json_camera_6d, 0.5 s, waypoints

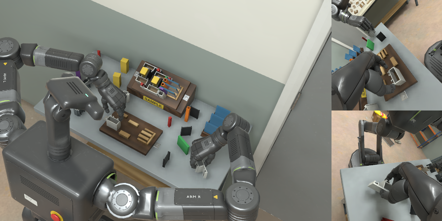R 126 200 1417, -7 63 78, -97 15 -20, 13, tips 15 28 124, 16 66 125, 6 44 69, -10 40 61, -21 40 55. L -202 15 1503, -5 61 79, -82 -48 32, 31, tips 15 -15 124, 15 -79 126, 6 -43 74, -10 -40 66, -21 -39 59. Base. Camera 1277, 7 -62 -78
{"right": {"position": [0.126, 0.200, 1.417], "rotation": [0.239, 0.765, -0.598, -0.969, 0.146, -0.200], "gripper": 0.013, "thumb": [0.015, 0.028, 0.124], "index": [0.016, 0.066, 0.125], "middle": [0.006, 0.044, 0.069], "ring": [-0.010, 0.040, 0.061], "little": [-0.021, 0.040, 0.055]}, "left": {"position": [-0.202, 0.015, 1.503], "rotation": [-0.572, 0.632, -0.524, -0.819, -0.479, 0.316], "gripper": 0.031, "thumb": [0.015, -0.015, 0.124], "index": [0.015, -0.079, 0.126], "middle": [0.006, -0.043, 0.074], "ring": [-0.010, -0.040, 0.066], "little": [-0.021, -0.039, 0.059]}, "base": [0.000, 0.000, 0.000]}

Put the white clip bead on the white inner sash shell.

{"right": {"position": [0.094, 0.158, 1.393], "rotation": [-0.110, 0.767, -0.633, -0.991, -0.129, 0.017], "gripper": 0.000, "thumb": [0.017, 0.049, 0.118], "index": [0.018, 0.046, 0.118], "middle": [0.006, 0.044, 0.063], "ring": [-0.010, 0.041, 0.057], "little": [-0.021, 0.041, 0.051]}, "left": {"position": [-0.192, -0.014, 1.520], "rotation": [-0.785, 0.514, -0.346, -0.619, -0.638, 0.458], "gripper": 0.024, "thumb": [0.015, -0.019, 0.124], "index": [0.015, -0.074, 0.126], "middle": [0.006, -0.043, 0.075], "ring": [-0.010, -0.040, 0.066], "little": [-0.021, -0.039, 0.060]}, "base": [0.000, 0.000, 0.000]}
